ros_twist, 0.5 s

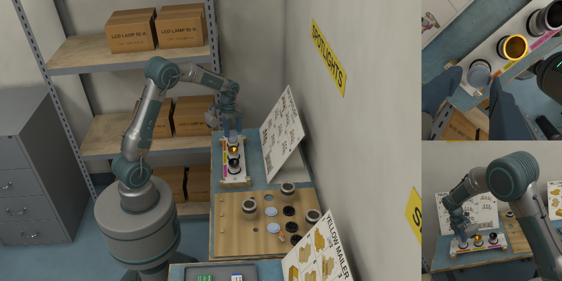R 443 315 110, -9 -5 -99, -85 -52 10, 57. Base. Camera 389 -1159 1183, -2 80 -60, 99 -5 -10

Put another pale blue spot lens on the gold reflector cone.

twist: {linear: {x: 0.048, y: -0.168, z: 0.032}, angular: {x: 0.00, y: 0.00, z: -0.40}}
gripper: {position: 0.060}
cmd_vel: {linear: {x: 0.000, y: 0.000}, angular: {z: 0.000}}
